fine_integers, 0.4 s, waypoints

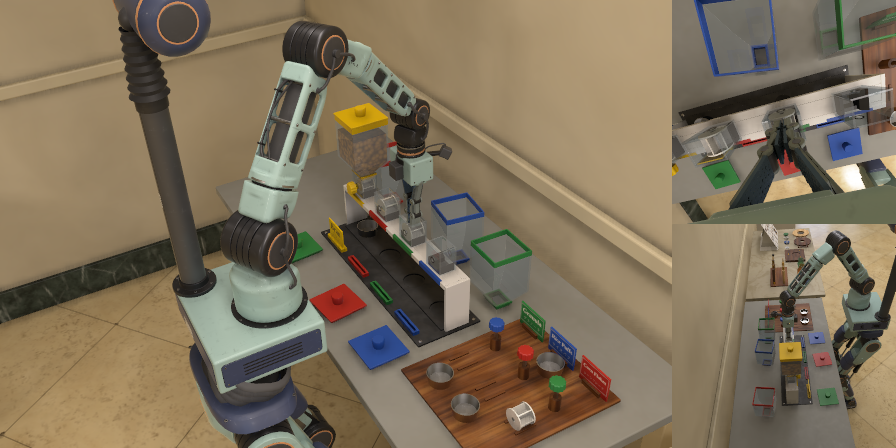R 467 185 950, 1 -1 -100, -1 -100 1, 1. Base. Camera -274 -1068 1945, 33 76 -57, 89 -44 -8
46679,18538,94999,31357,-155,156,97,0,0,0

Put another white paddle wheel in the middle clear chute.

46707,18530,94988,31359,-151,169,1097,6,-5,-1
